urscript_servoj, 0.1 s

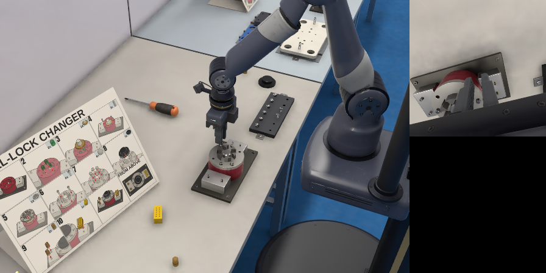R joints -22 32 104 0 44 23, 412 145 77, 0 0 -100, -1 -100 0, 16. Torso joints 535. Base. Camera 5 1190 1069, 30 -69 -66, -91 -40 0
servoj([-0.3927, 0.5636, 1.8120, -0.0035, 0.7678, 0.4050])
rq_move(219)
set_torso([0.535])
set_base([0.000, 0.000, 0.0000])

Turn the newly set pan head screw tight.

servoj([-0.4167, 0.5326, 1.8691, -0.0021, 0.7381, 0.4306])
rq_move(217)
set_base([0.000, 0.000, -0.0006])
